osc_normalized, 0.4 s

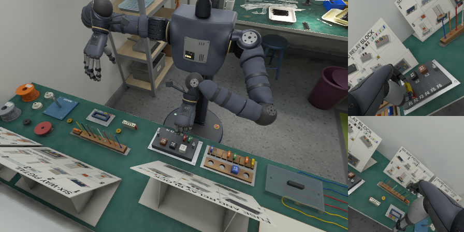R 439 -290 325, 0 0 -100, 100 0 0, 96, tips 15 -12 123, 21 106 124, 4 106 125, -13 107 122, -28 104 102. L 474 55 116, 0 1 -100, -100 1 0, 12, tips 15 -28 124, 15 -67 125, 7 -45 63, -10 -43 56, -22 -42 51. Base. Camera 905 204 796, -57 -24 -79, -37 93 -2

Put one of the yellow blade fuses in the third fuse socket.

[0.000, 0.000, 0.000, 0.000, 0.000, 0.000, -1.00, 0.000, 0.000, 0.000, 0.000, 0.000, 0.000, 0.000, 0.000, 0.000, 0.000, 0.000, 0.000, 0.000, 0.000, 0.000, -0.001, -0.031, -0.212, 0.000, 0.000, 0.000, 1.00, 0.000, 0.000, 0.000, 0.000, 0.000, 0.000, 0.000, 0.000, 0.000, 0.000, 0.000, 0.000, 0.000, 0.000, 0.000, 0.000, 0.000, 0.000]
